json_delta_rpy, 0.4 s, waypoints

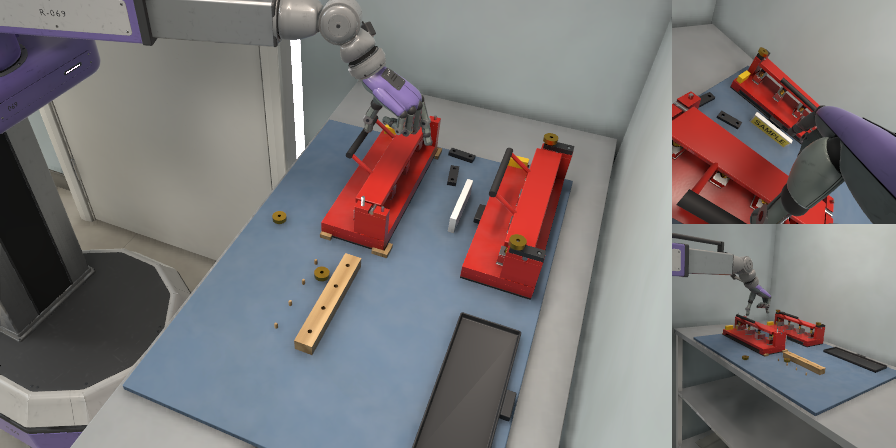R 787 253 156, -1 -1 -100, 100 6 -1, 65, tips 15 -10 122, 16 103 118, 6 36 88, -8 31 78, -18 32 70. Base. Camera 1107 -622 820, -33 64 -69, 89 46 0

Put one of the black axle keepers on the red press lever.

{"arm": {"position": {"x": 0.7, "y": 8.1, "z": 15.6}, "rotation": {"roll": 0.1, "pitch": -0.5, "yaw": -0.3}, "grip": 0.49, "thumb": {"thumb_x": 0.1, "thumb_y": 14.6, "thumb_z": -0.9}, "index": {"index_x": -0.7, "index_y": -10.8, "index_z": 3.0}, "middle": {"middle_x": 0.1, "middle_y": -0.4, "middle_z": -0.7}, "ring": {"ring_x": -0.1, "ring_y": -0.3, "ring_z": -0.8}, "little": {"little_x": 0.2, "little_y": 0.2, "little_z": 0.5}}, "base": {"forward": 0.2, "left": 0.0, "turn_left": 0.0}}
